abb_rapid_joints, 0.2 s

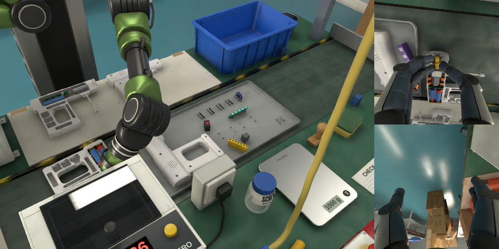R joints 92 -28 144 -42 -99 -91, -4 -462 939, -4 -30 -95, 99 -14 0, 126, tips 0 -75 146, 12 74 147, -12 74 147. L joints -23 33 51 38 -74 107, 595 -63 795, -7 3 -100, 0 -100 -3, 7, tips 0 13 145, 12 -13 146, -12 -11 146. Torso joints 644. Base. Camera 1018 -201 1469, -55 41 -72, 57 82 4
T_ROB_R: MoveAbsJ [92.4,-28.1,143.7,-41.9,-99.2,-91.2], vmax, fine, tool0;
T_ROB_R: g_MoveTo 126.1;
T_ROB_R: Set_thumb [0.0,-74.9,145.6];
T_ROB_R: Set_index [11.5,73.7,146.7];
T_ROB_R: Set_middle [-11.5,73.7,146.7];
T_ROB_L: MoveAbsJ [-22.6,33.2,50.9,37.7,-74.5,106.8], vmax, fine, tool0;
T_ROB_L: g_MoveTo 7.3;
T_ROB_L: Set_thumb [0.0,12.6,145.3];
T_ROB_L: Set_index [11.5,-13.0,146.2];
T_ROB_L: Set_middle [-11.5,-10.7,145.6];
Set_torso [644.5];
Set_base [0.0,0.0,0.0];

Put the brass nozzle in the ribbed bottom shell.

T_ROB_R: MoveAbsJ [92.5,-28.1,143.7,-41.8,-99.1,-91.2], vmax, fine, tool0;
T_ROB_L: MoveAbsJ [-22.1,37.0,43.3,39.4,-75.5,103.4], vmax, fine, tool0;
T_ROB_L: g_MoveTo 0.0;
T_ROB_L: Set_thumb [0.0,4.8,142.5];
T_ROB_L: Set_index [11.5,-2.9,142.4];
T_ROB_L: Set_middle [-11.5,-6.5,144.3];
